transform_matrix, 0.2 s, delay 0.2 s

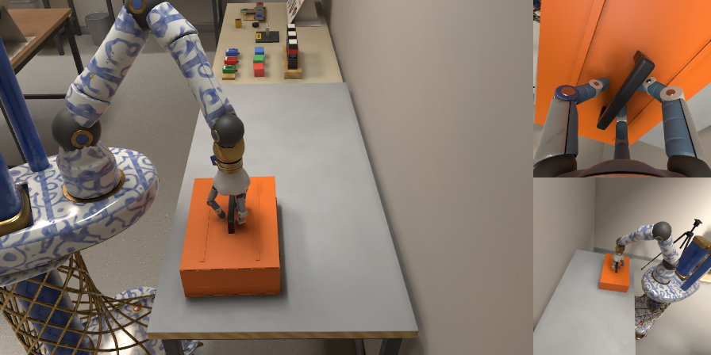R 356 -237 120, -1 1 -100, 90 -44 -1, 39, tips 0 -29 148, 23 12 147, -24 13 147. Base. Camera 48 -1051 916, 35 70 -62, 89 -46 -2
matrix: 0.444 0.896 -0.007 0.356 0.896 -0.443 0.005 -0.237 0.002 -0.008 -1.000 0.120; gripper: 0.039; thumb: 0.000 -0.029 0.148; index: 0.023 0.012 0.147; middle: -0.024 0.013 0.147
base: 0.000 0.000 0.000

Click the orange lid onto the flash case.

matrix: 0.444 0.896 -0.006 0.357 0.896 -0.444 0.004 -0.236 0.001 -0.007 -1.000 0.158; gripper: 0.087; thumb: 0.000 -0.052 0.146; index: 0.045 0.026 0.147; middle: -0.045 0.026 0.147
